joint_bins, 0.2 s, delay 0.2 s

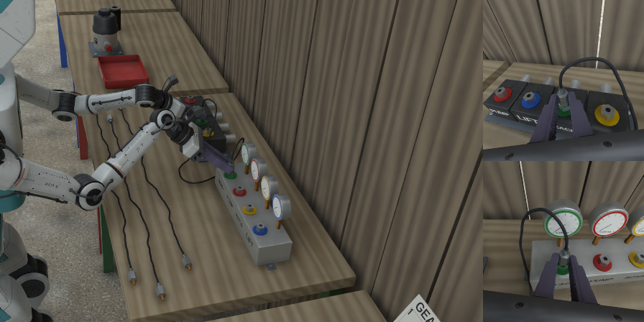R joints 49 -12 -23 70 -21 -78 37, 724 -87 105, 76 -17 -62, -23 -97 -1, 20. L joints 49 17 -38 82 -6 -76 53, 728 242 105, 80 30 -51, 35 -94 1, 20. Torso joints 347. Base. Camera 175 -1520 1144, 32 77 -55, 94 -33 9

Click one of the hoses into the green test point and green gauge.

124 139 133 139 157 134 96 0 123 146 131 136 161 150 101 2 128 128 128 128
